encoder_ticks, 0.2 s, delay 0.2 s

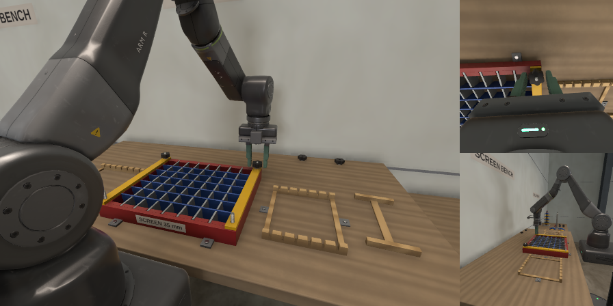R joints 10 47 83 0 50 -14, 568 -157 64, 0 0 -100, 6 -100 0, 39. Torso joints 495. Base. Camera -61 -279 345, 88 30 -36, 31 -95 -2
2163,2582,2987,2047,2622,1893,39,495,0,0,2048

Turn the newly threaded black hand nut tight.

2164,2581,2987,2048,2624,1256,39,495,0,0,2048
